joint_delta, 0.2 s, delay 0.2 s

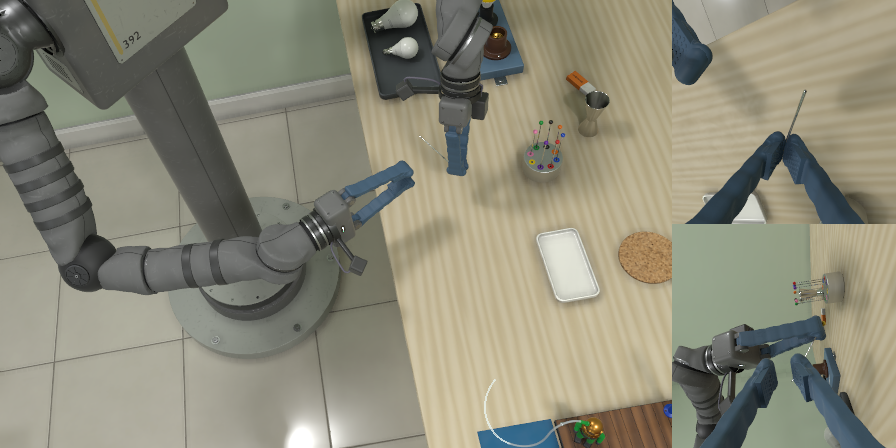R joints 30 21 -48 89 -70 36 -2, 554 105 138, 26 96 2, 4 1 -100, 16. L joints 95 45 -112 95 111 -64 88, 595 205 89, 18 -23 -96, -35 89 -28, 0. Camera 1006 -392 1129, -41 31 -86, 74 66 -12

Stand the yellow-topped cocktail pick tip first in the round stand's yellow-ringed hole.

R517403492405564540571500 L460569585550455617184500
